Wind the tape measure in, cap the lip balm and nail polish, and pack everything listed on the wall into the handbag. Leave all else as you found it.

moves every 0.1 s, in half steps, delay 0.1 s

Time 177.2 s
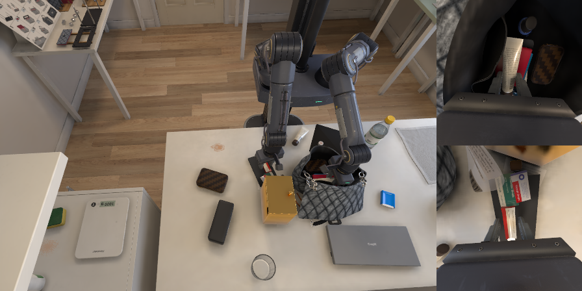C558 R551749381500600500405500468036e550622420 L617742359500600500489500599031e605648428

R501498503500500500497
hold
R502498501500500500497
hold
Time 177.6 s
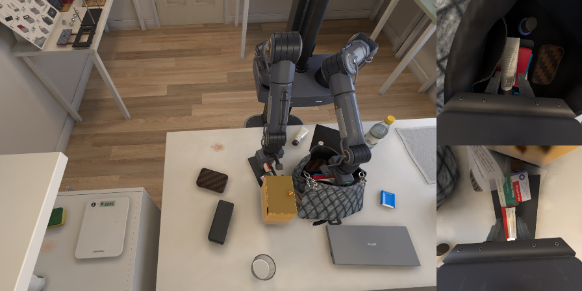C558 R551749381500600500405500468030e550622420 L617742359500600500489500599038e605648428

R502498501500500500497
hold
R501498503500500500497
hold
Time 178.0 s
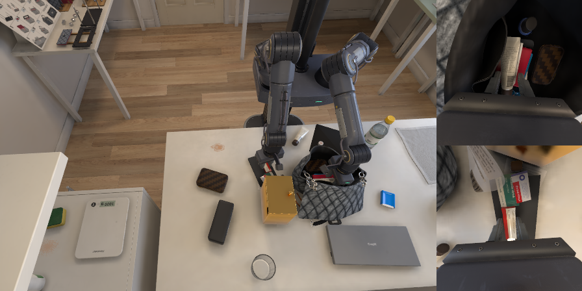C558 R551749381500600500405500468024e550622420 L617741359500600500489500599038e605648428

R501498503500500500497
R499498502
R499498502500500500497
hold
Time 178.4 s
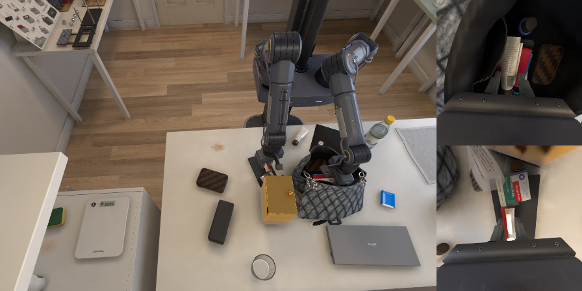C558 R551749381500600500405500468021e550622420 L617741359500600500489500599038e605648428

hold
L501472503
R501500503499500502497 L501442503
R501498503 L502408501e511450516
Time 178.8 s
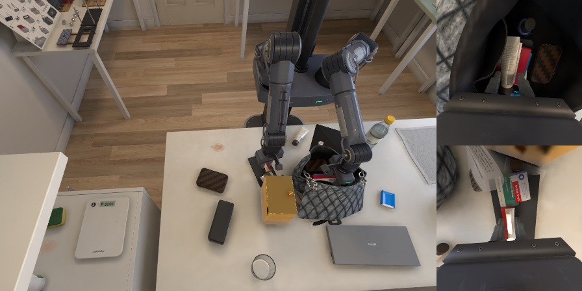C558 R551749381500600500405500468021e550622420 L616736359500600500489500599038e605645429

R502494501 L501392505500500500508
R502472501 L497384517499494502500
R506446501500498500500 L491396534500486504500
R527418502500484500500 L477436570498474508500
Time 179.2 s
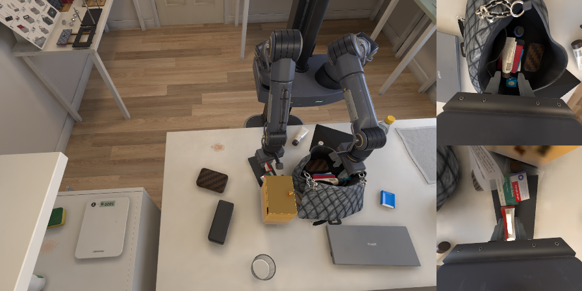C558 R551743381500600500405499467021e550618423 L616713362498600499484500599045e606631437

R550406502500466500500 L466486601496462511500
R576404501500450500500 L461510616495456513500
R592414501500438500500 L463516617495454513500
R605426500500430500500e528478528 L461522616495454513500
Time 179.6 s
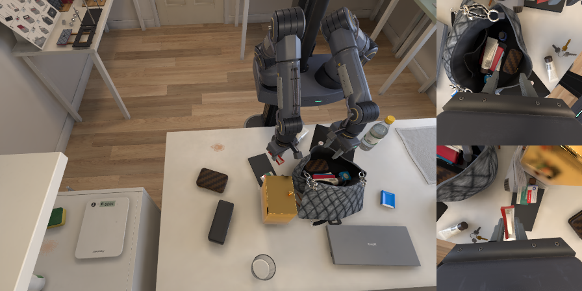C558 R565725381500600500421500438021e552608433 L608713384490599494456501590046e598622457

R608442499500426500500 L463528613496458511500
R620460502502420501500 L465544610494458510500
R620480502500418500500 L468558600494462510500
R618492501500420500500 L470572589495466509500
